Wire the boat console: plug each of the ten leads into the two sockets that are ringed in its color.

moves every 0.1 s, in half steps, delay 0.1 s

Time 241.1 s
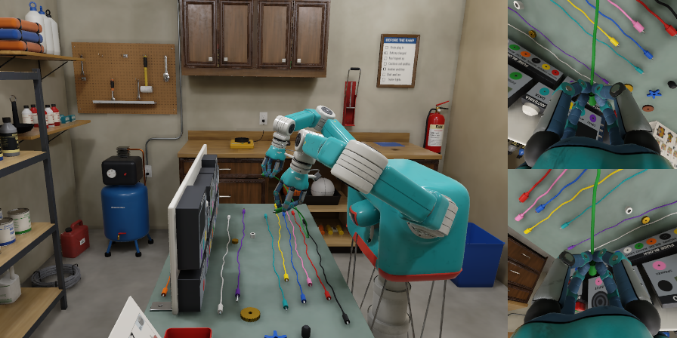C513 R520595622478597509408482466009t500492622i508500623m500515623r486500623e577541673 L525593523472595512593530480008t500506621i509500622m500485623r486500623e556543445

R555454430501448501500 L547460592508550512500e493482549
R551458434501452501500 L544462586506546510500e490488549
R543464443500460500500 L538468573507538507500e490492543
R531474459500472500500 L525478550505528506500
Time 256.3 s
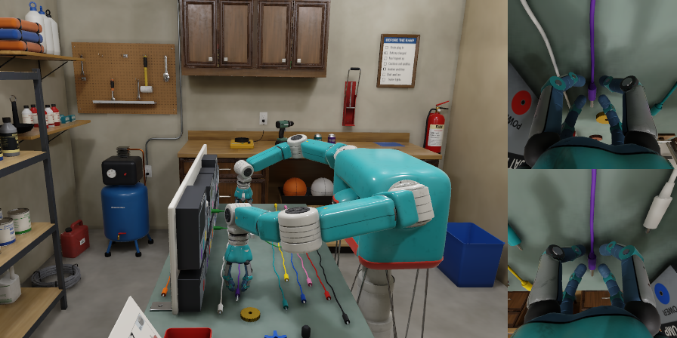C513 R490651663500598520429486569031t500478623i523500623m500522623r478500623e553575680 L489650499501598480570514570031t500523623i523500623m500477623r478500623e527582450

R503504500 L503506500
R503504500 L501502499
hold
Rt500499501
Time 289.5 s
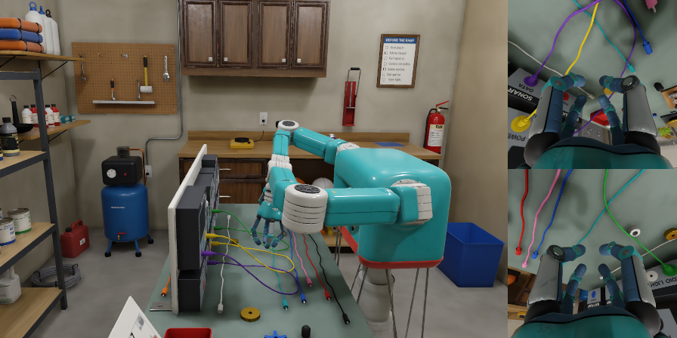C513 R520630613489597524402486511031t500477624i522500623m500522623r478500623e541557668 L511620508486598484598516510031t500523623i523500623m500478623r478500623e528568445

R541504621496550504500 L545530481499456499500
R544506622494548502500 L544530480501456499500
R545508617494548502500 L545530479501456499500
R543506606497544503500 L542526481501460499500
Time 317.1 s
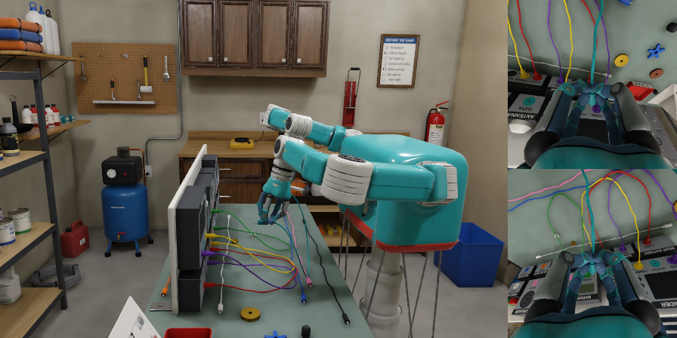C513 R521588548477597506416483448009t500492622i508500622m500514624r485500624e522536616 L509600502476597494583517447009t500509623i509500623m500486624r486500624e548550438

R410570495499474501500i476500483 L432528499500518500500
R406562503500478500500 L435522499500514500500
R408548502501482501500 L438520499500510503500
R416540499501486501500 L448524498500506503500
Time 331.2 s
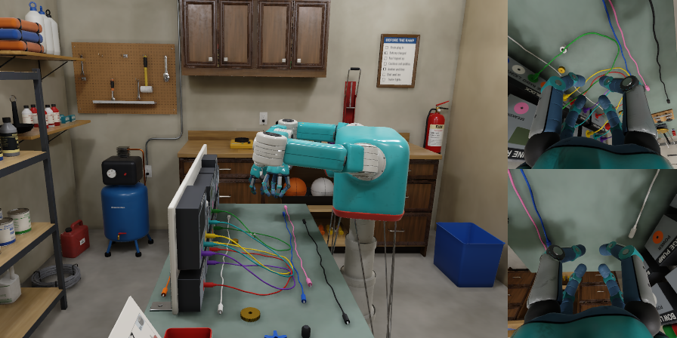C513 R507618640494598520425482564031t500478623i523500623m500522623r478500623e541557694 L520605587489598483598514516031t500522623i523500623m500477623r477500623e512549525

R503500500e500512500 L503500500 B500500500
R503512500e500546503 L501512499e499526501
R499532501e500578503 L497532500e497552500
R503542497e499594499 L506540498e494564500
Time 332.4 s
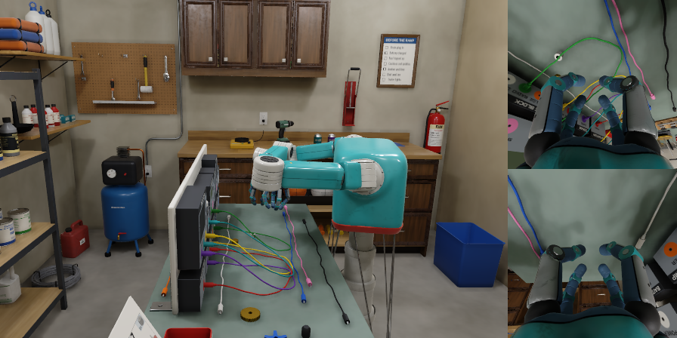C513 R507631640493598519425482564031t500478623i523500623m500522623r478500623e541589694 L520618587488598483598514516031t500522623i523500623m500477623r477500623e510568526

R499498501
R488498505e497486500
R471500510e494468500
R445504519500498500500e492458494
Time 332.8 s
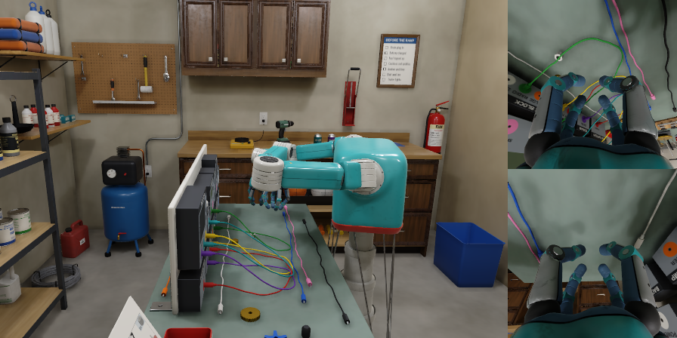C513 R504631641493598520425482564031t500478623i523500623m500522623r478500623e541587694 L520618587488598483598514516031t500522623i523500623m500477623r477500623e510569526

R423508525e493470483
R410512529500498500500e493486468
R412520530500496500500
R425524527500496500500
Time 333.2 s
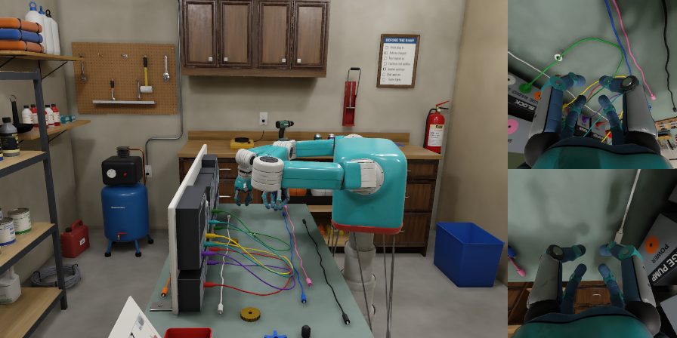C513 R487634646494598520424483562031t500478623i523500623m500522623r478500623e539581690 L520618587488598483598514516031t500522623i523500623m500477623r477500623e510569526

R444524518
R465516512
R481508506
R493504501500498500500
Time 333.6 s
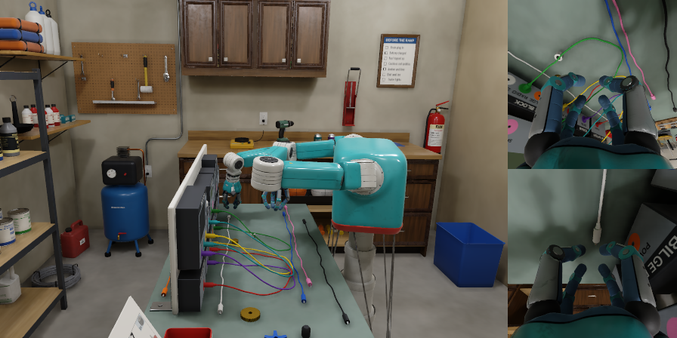C513 R475639650494598520423483561031t500478623i523500623m500522623r478500623e539582680 L520618587489598483598514516031t500522623i523500623m500477623r477500623e510569526

R499500501
hold
hold
hold
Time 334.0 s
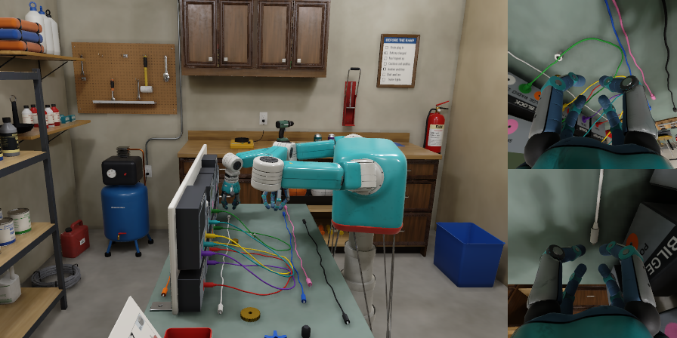C513 R474640650494598520422483561031t500478623i523500623m500522623r478500623e539582679 L520618587489598483598514516031t500522623i523500623m500477623r477500623e510569526

R502504490499504501500
R500514482500506503500
R499528474501506501500
R498540470500508500500
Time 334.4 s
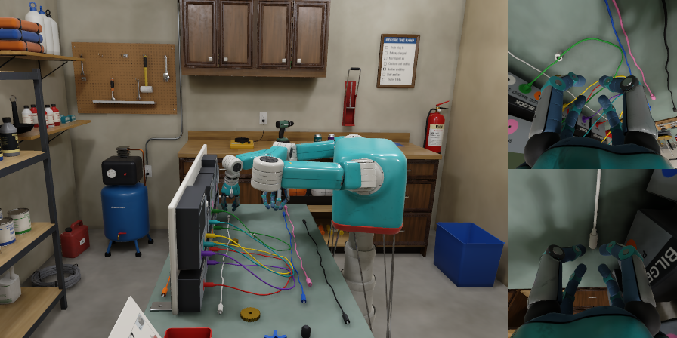C513 R474642648493598520424482563031t500478623i523500623m500522623r478500623e539583677 L520618587489598483598514516031t500522623i523500623m500477623r477500623e510569526

R499540477499506501500
R501534489
R500522497
R499510499
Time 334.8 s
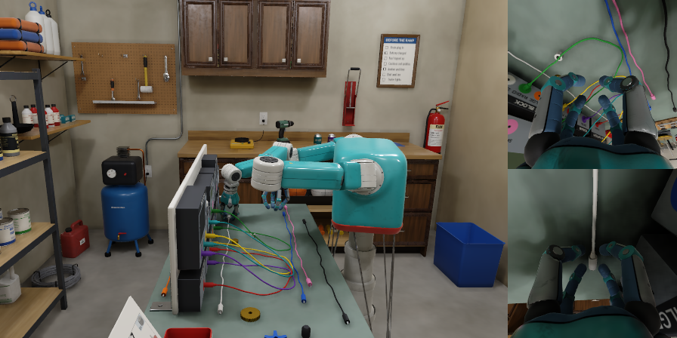C513 R474651644494598519427482566031t500478623i523500623m500522623r478500623e540587668 L520618587489598483598514516031t500522623i523500623m500477623r477500623e510569526

L501496499
R501500499
hold
Rt500498501
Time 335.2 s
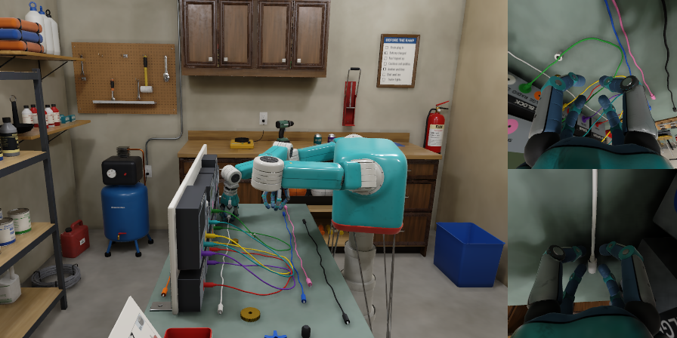C513 R473652643493598519427482566030t500479623i523500623m500522623r478500623e540588666 L520618587489598483598514516031t500522623i523500623m500477623r477500623e510569526

hold
Rt500497501
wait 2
R501498501500504500500t500503501i495500500m500495500r505500500
R500498500
R501500499501504501500t500504500i495500500m500495500r505500500
Rt500505500i495500500m500495500r505500500
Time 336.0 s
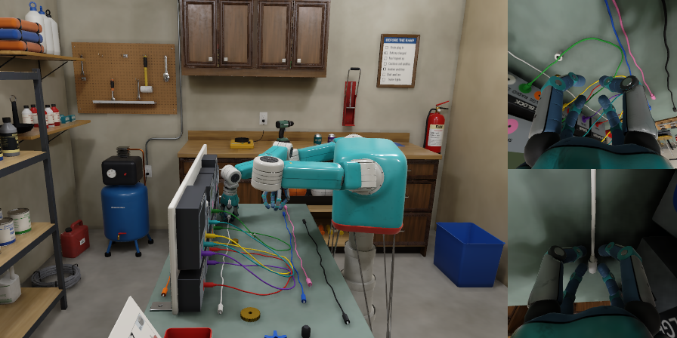C513 R473651643494598519428483567025t500481623i520500623m500520623r480500623e541588665 L520618587488598483598514516031t500522623i523500623m500477623r477500623e510569526

Rt500505500i495500500m500495500r505500500
Ri495500500m500495500r505500500
R500500500t500504501i494500500m500499500r501500500
Rt500504500i494500499m500500499
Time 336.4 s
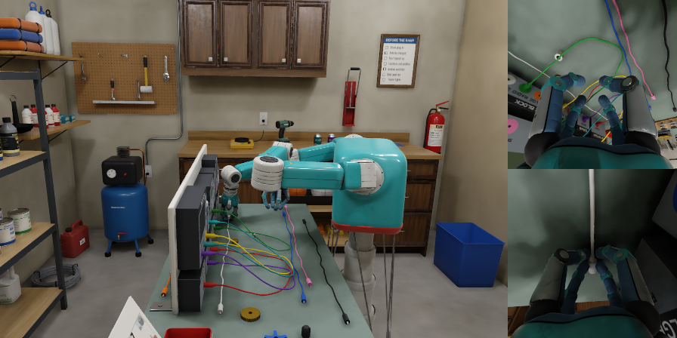C513 R473652643494598520429482568016t500487623i515500623m500516624r485500624e541588665 L520618587489598483598514516031t500522623i523500623m500477623r477500623e510569526

R501502499t500505500i494500499
R501502501t500500499i494500499
Rt500506497i490500495m500489495r511500495
Rt500513492i481500488m500479489r521500489
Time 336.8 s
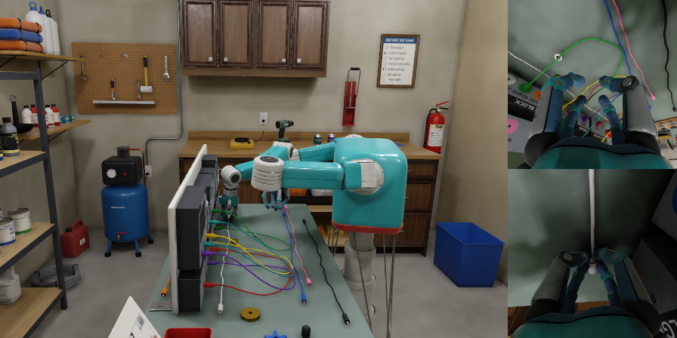C513 R473652643493598520429482568014t500490623i511500624m500517623r484500624e541588665 L520618587488598483598514516031t500522623i523500623m500477623r477500623e510569526

R501496504t500518488i474500481m500473483r527500482
R502488509t500518489i475500482m500474484r526500483
R506476516501500504500t500514492i479500486m500477487r523500486
R508464525501500507500t500511494i483500489m500481490r520500489
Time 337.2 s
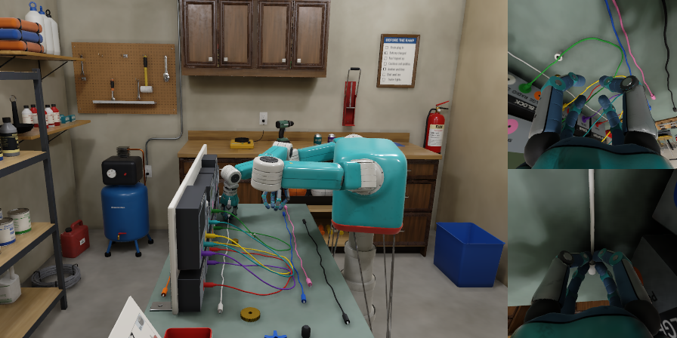C513 R473651644494598520429482568010t500492622i509500622m500515623r485500623e540588666 L520618587489598483598514516031t500522623i523500623m500477623r477500623e510569526

R509458540502500506500
R507454553504500504500e499476571
R506454567507500502500e502470568
R507454580508500501500
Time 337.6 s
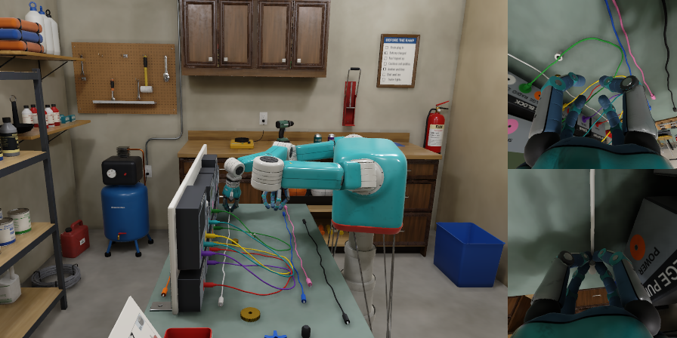C513 R474643653489597522429477567010t500491622i509500623m500515623r485500623e539585683 L520618587489598483598514516031t500522623i523500623m500477623r477500623e510568526

R506456588508502501500
R503456591510502502500
R503458594511502501500
R503456594510500499500
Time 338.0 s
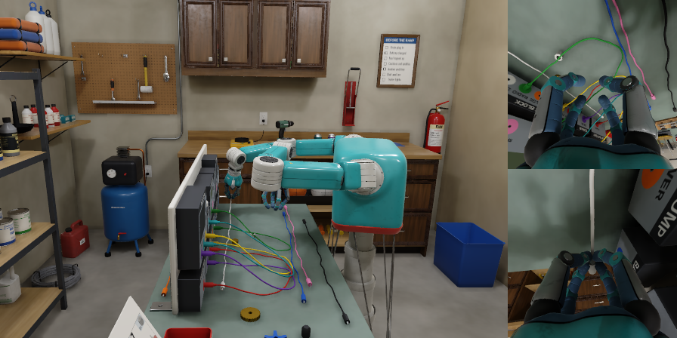C513 R475634672488595528430472566010t500491622i509500623m500515623r485500623e541579698 L520618587489598483598514516031t500522623i523500623m500477623r477500623e510569526

R504452592510500499500
R505448590510502499500
R505448587508502501500e517464541
R503448585508500501500 L501498501
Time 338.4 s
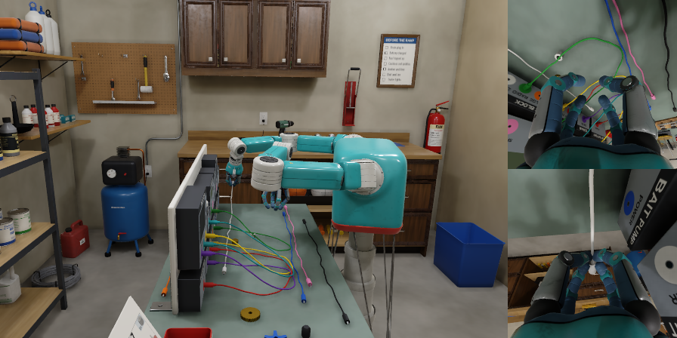C513 R475624693489593536431467564010t500491622i509500623m500515623r485500623e544574709 L520618587489598483598514516031t500522623i523500623m500477623r477500623e510569526

R503446588508500501500 L495500507500496500500
R503446588508502501500 L489502515500492500500
R503446588507502499500 L476502530500488500500e497480527
R505446587507502499500 L462502544500482500500e495478537
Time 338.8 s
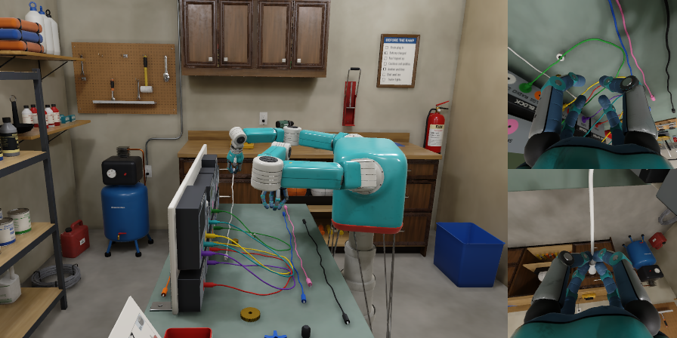C513 R475613712489590542431463562010t500491622i509500623m500515623r485500623e549567717 L519618589489598483597514519031t500522623i523500623m500477623r477500623e510569527

R509446586508502501500 L451504557500476500500
R514450582508502501500 L445508562500472500500
R519450579508504501500 L441506566501470501500
R527454575508506501500 L442506565501470501500
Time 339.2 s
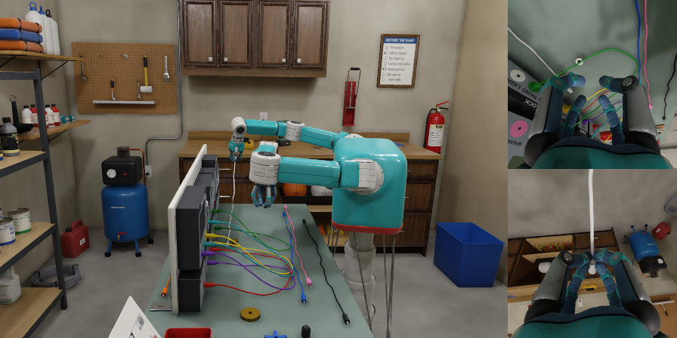C513 R476602731489588547432459561010t500491622i509500623m500515623r485500623e553562722 L508620600493598481593514535031t500522623i523500623m500477623r477500623e509567538

R530456573508506501500 L445510559501472501500
R531460568508506501500e525480526 L446516551501474501500
R533464561507506499500e526476523 L449526539501474501500
R536468553506508500500e527484524 L454534527501476501500
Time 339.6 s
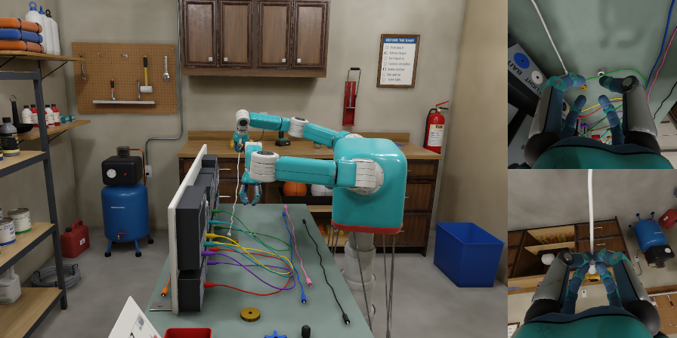C513 R482593748491584553435455561010t500491622i509500623m500515623r485500623e558558728 L495623613497598480583514554031t500522623i523500623m500477623r477500623e509569553

R541476544506508500500 L457542514500478500500
R545482535504508499500 L458546507500478500500
R542484529503508500500 L466544504501480501500
R537486523503508500500 L473536503501484501500
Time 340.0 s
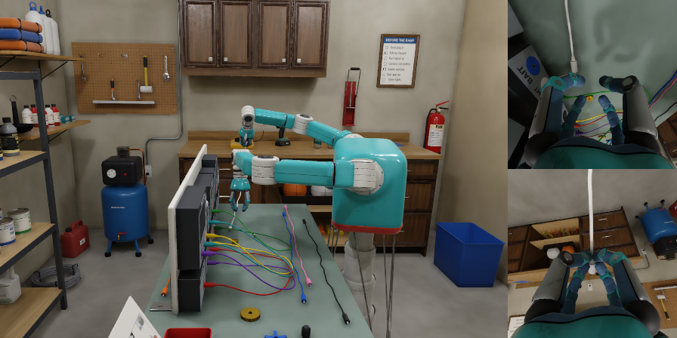C513 R491588758495582557438453563010t500491622i509500623m500515623r485500623e565555734 L485633617501598480572514568031t500522623i523500623m500477623r477500623e510575561

R527490516501506499500 L481524503501490501500
R516494509 L489514502500494500500
R508496503500502500500
L500500500
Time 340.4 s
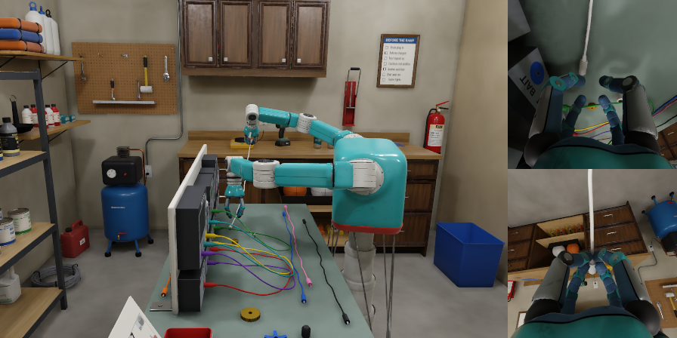C513 R496586763497582558440452565010t500491622i509500623m500515623r485500623e569555737 L480639618502598480565514575031t500522623i523500623m500477623r477500623e511579564

hold
hold
R501496499
hold
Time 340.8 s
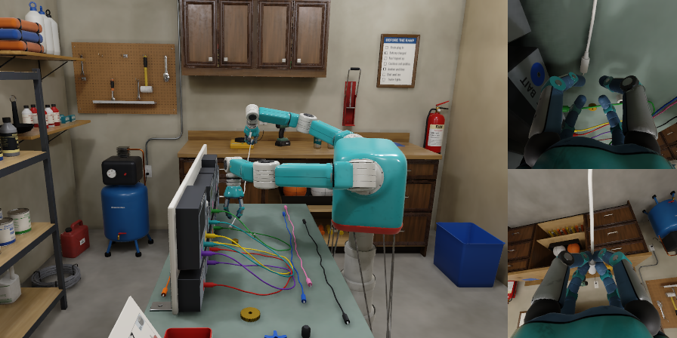C513 R497586763498582558441452565010t500491622i509500623m500515623r485500623e569555737 L480639618502598480565514575031t500522623i523500623m500477623r477500623e511579565

hold
L500500506501504501500
L498508513500512503500
L493518522499522501500
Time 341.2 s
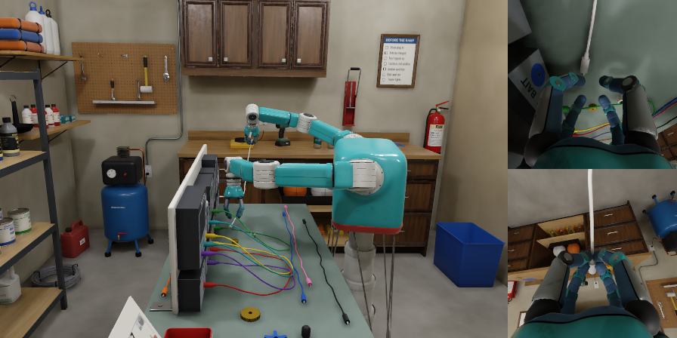C513 R497586763498582558441452565010t500491622i509500623m500515623r485500623e569554737 L480640619502598481566514574031t500522623i523500623m500477623r477500623e512579565

L490526528500528500500
L493532525501524501500
L495534518501514501500
L498530510500506500500
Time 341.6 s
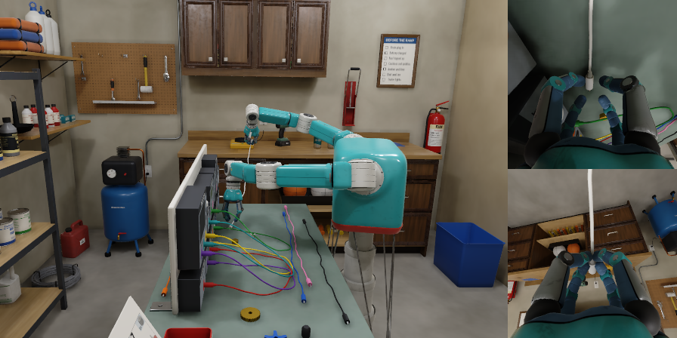C513 R497586763498582558441452565010t500491622i509500623m500515623r485500623e569554737 L478646624498598480578514561031t500522623i523500623m500477623r477500623e514583572

L500522503
L500512500
hold
L501500499
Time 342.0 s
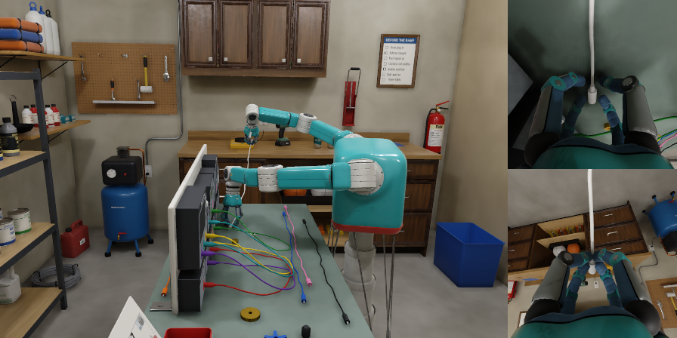C513 R497586763498582558441452565010t500491622i509500623m500515623r485500623e569555737 L477651625497598480579514559031t500522623i523500623m500477623r477500623e516586575

hold
hold
hold
hold
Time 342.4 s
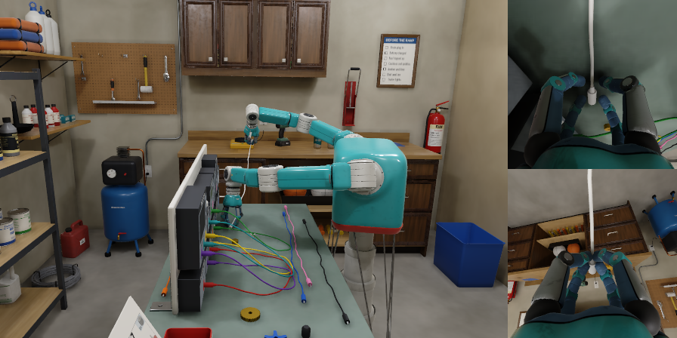C513 R497586763498582558441452565010t500491622i509500623m500515623r485500623e569554737 L477651625497598481579514559031t500522623i523500623m500477623r477500623e516586575

Lt500496500i496500500m500505500r505500500
L500498500
Li496500500m500505500
Lt500496500i496500500m500505500r505500500
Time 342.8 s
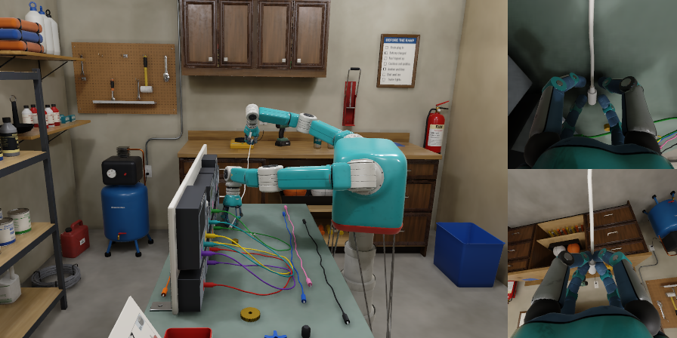C513 R497586763498582558441452565010t500491622i509500623m500515623r485500623e569555737 L477651625497598481579514559026t500519623i521500623m500480623r480500623e516586575

Lt500496500i496500500m500505500r505500500
L503498500i496500500m500505500r505500500
Lt500496501i496500501m500501500r501500500
L503500500500502500500t500496500i496500500r500500499
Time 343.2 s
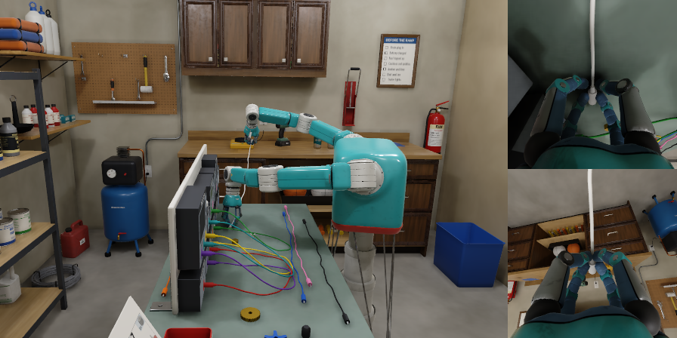C513 R497586763498582558441452565010t500491622i509500623m500515623r485500623e569555737 L477652625497598480579514559017t500515623i517500623m500484624r484500624e516586576

Lt500496500i495500500m500500499
Lt500495500i494500500
Lt500499500
R503496497500498500500 Lt500497498i495500497m500506497r505500498
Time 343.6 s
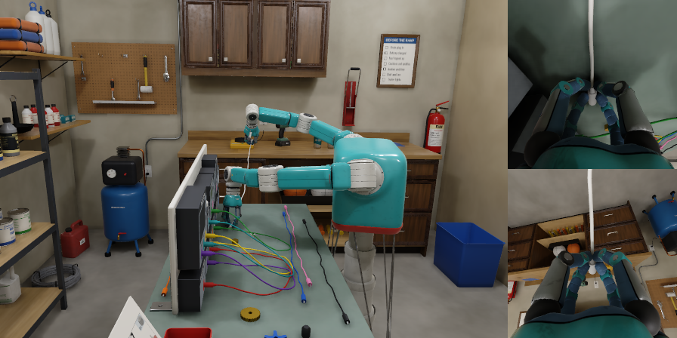C513 R497586763498582558441452565010t500491622i509500623m500515623r485500623e569554737 L477652626497598480580514559014t500511623i512500623m500483624r483500623e516586576

R508494488500494500500 L503496500t500490494i485500491m500517492r516500493
R511490474499488499500 L505488503t500483490i477500484m500525486r524500487
R521484449498476494500 L511474506501502501500t500482489i475500482m500526484r525500484
R531478424496466493500 L518466508501506501500i476500483r525500484e492476491
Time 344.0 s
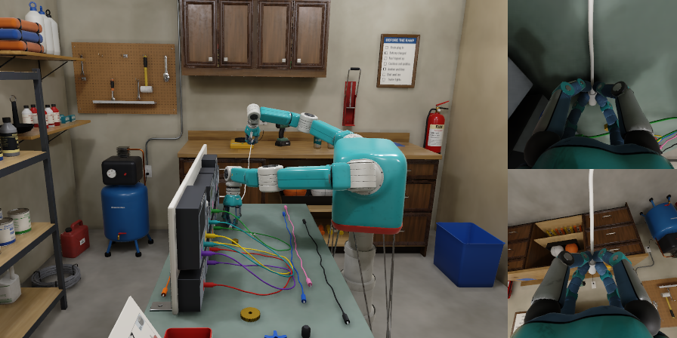C513 R498585760495582557438453562010t500491622i509500623m500515623r485500623e571554739 L477651626497598480580514559010t500509622i510500623m500485623r485500623e516586576

R540474403495456491500 L525458504499516501500
R543472395494450490500t500512493i482500488m500480488r521500488e533478513 L536456498499526501500
R543472389492448488500t500514492i480500486m500477486r523500486e530462503 L546456489499536501500
R542474388492448488500t500515490i478500484m500475484r525500484e523464499 L551456479499544501500
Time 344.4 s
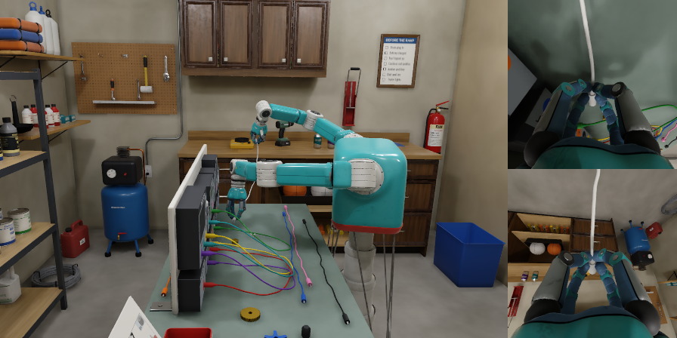C513 R505581740483584551418459540010t500491622i509500623m500515623r485500623e578550743 L483643627494598481586515549009t500508622i509500622m500485623r486500623e514580571

R541484386492448488500t500516490i477500483m500474483r526500483e510478496 L555456475499548501500
R535498389492448488500 L558456475499550501500
R531514390494448490500 L558458475497552500500
R525528390494448490500t500513492i480500486m500477486r523500486 L557460474497552500500
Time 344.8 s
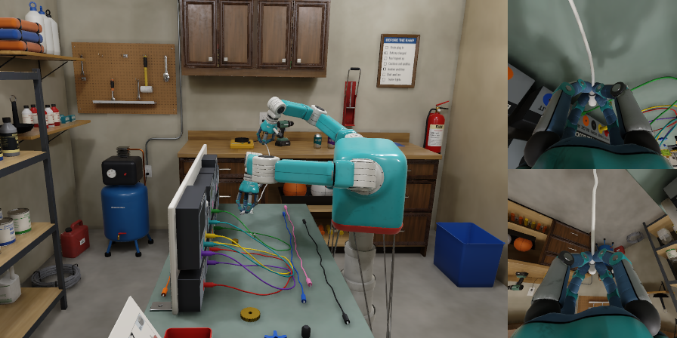C513 R514578715473589538405469506009t500492622i508500622m500514623r485500623e581545742 L494634623486598483597517516009t500508622i509500622m500485623r486500623e510573560

R512540402492450488500t500512493i483500488m500480488r521500488 L547468474499550501500
R495548413492450488500t500511494i484500490m500481490r520500489 L534478472499550501500
R470560433495448488500m500481489 L512500471499550501500
R445566453495448488500 L489518470499548501500e497500457
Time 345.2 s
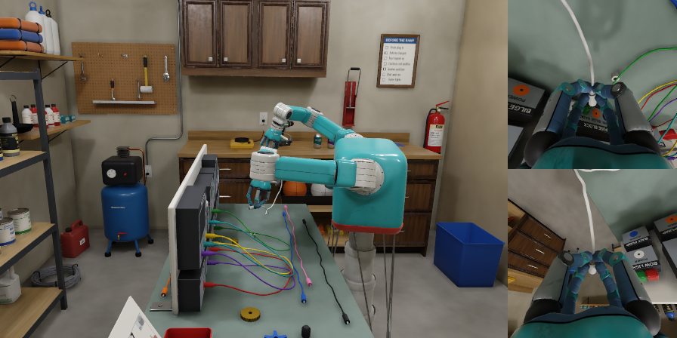C513 R517587693469593522407476471010t500491622i509500622m500514623r485500623e575548739 L504627617479597489596518477009t500508622i509500622m500485623r486500623e509569551

R425566470494452490500 L466528474497544500500
R413564483494456490500t500512493i482500488m500480488r521500488 L449532479499538501500
R410554492496464493500t500514491i480500486m500477486r523500486 L436530485499530501500
R413542492496472496500t500515490i478500484m500475484r525500484 L431522492499524501500
